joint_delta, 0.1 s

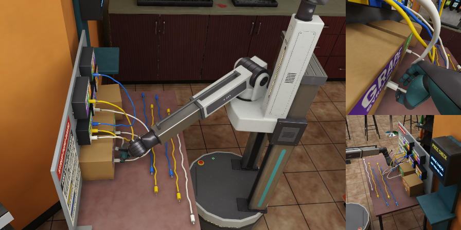R joints -36 73 223 -40 -77 138, 693 304 809, 36 11 -93, 11 -99 -7, 23, tips 15 29 122, 23 67 123, 6 66 123, -9 32 78, -18 32 70. Torso joints 707. Base. Camera 466 1374 2095, -2 -75 -66, -100 -3 6

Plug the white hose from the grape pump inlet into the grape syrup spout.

R491508478502488500500t500500500i501500500m500500500r500500499l500500501 B500500500
